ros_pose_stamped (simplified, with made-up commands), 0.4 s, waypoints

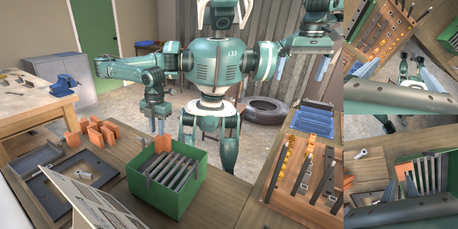R 407 -223 193, 0 1 -100, 42 91 0, 28. L 340 241 395, 0 0 -100, 0 -100 0, 110. Base. Camera 972 -78 574, -87 -14 -48, -14 99 -2
right_pose: {position: {x: 0.4070, y: -0.2228, z: 0.1928}, orientation: {x: -0.213, y: -0.977, z: -0.003, w: 0.003}}
right_gripper: {position: 0.0284}
left_pose: {position: {x: 0.3396, y: 0.2412, z: 0.3948}, orientation: {x: 1.000, y: 0.000, z: 0.000, w: 0.000}}
left_gripper: {position: 0.1100}
base: {forward: 0.0000, left: 0.0000, turn_left: 0.000}

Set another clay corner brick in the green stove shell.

right_pose: {position: {x: 0.3939, y: -0.2861, z: 0.2175}, orientation: {x: -0.226, y: -0.974, z: -0.003, w: 0.002}}
right_gripper: {position: 0.0354}
left_pose: {position: {x: 0.3396, y: 0.2412, z: 0.3950}, orientation: {x: 1.000, y: 0.000, z: 0.000, w: 0.000}}
base: {forward: -0.0002, left: -0.0002, turn_left: 0.000}
